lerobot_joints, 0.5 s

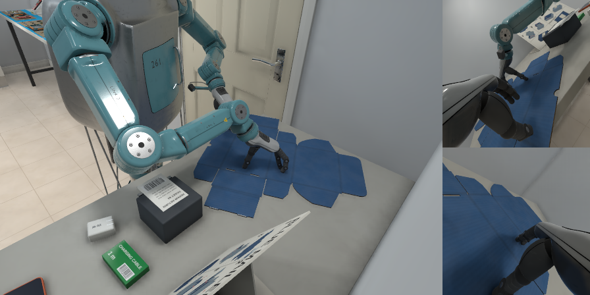R joints 45 26 -65 100 18 -69 51, 496 -73 16, 2 1 -100, 97 25 2, 96, tips 15 -13 123, 21 101 126, 4 106 125. L joints 29 53 -75 136 -6 -46 53, 325 74 52, 25 -23 -94, -69 64 -34, 57, tips 15 -11 124, 21 -83 125, 4 -83 125. Torso joints 361. Base. Camera 550 -751 555, -23 78 -58, 95 30 3
{"right_j1.pos": 45.4, "right_j2.pos": 26.3, "right_j3.pos": -65.0, "right_j4.pos": 99.7, "right_j5.pos": 18.2, "right_j6.pos": -69.0, "right_j7.pos": 50.9, "right_grip.pos": 100, "right_thumb_x.pos": 14.9, "right_thumb_y.pos": -12.5, "right_thumb_z.pos": 122.8, "right_index_x.pos": 21.0, "right_index_y.pos": 101.4, "right_index_z.pos": 125.6, "right_middle_x.pos": 3.9, "right_middle_y.pos": 105.7, "right_middle_z.pos": 125.1, "left_j1.pos": 29.1, "left_j2.pos": 53.0, "left_j3.pos": -74.6, "left_j4.pos": 136.2, "left_j5.pos": -5.8, "left_j6.pos": -46.3, "left_j7.pos": 52.7, "left_grip.pos": 60, "left_thumb_x.pos": 14.8, "left_thumb_y.pos": -10.6, "left_thumb_z.pos": 124.4, "left_index_x.pos": 21.1, "left_index_y.pos": -82.6, "left_index_z.pos": 125.5, "left_middle_x.pos": 4.2, "left_middle_y.pos": -83.4, "left_middle_z.pos": 124.8, "t1.pos": 361.5, "forward.pos": 0.0, "left.pos": 0.0, "turn_left.pos": 0.0}

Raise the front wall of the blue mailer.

{"right_j1.pos": 44.3, "right_j2.pos": 25.8, "right_j3.pos": -65.4, "right_j4.pos": 97.5, "right_j5.pos": 17.2, "right_j6.pos": -66.8, "right_j7.pos": 50.9, "right_grip.pos": 100, "right_thumb_x.pos": 15.0, "right_thumb_y.pos": -11.7, "right_thumb_z.pos": 123.1, "right_index_x.pos": 21.1, "right_index_y.pos": 104.8, "right_index_z.pos": 124.7, "right_middle_x.pos": 4.3, "right_middle_y.pos": 107.4, "right_middle_z.pos": 125.8, "left_j1.pos": 28.1, "left_j2.pos": 53.0, "left_j3.pos": -76.9, "left_j4.pos": 137.9, "left_j5.pos": -6.4, "left_j6.pos": -44.3, "left_j7.pos": 49.6, "left_grip.pos": 60, "left_thumb_x.pos": 14.5, "left_thumb_y.pos": -10.1, "left_thumb_z.pos": 124.4, "left_index_x.pos": 21.0, "left_index_y.pos": -82.8, "left_index_z.pos": 125.5, "left_middle_x.pos": 4.2, "left_middle_y.pos": -83.7, "left_middle_z.pos": 125.3, "t1.pos": 361.0, "forward.pos": 0.0, "left.pos": 0.1, "turn_left.pos": 0.0}
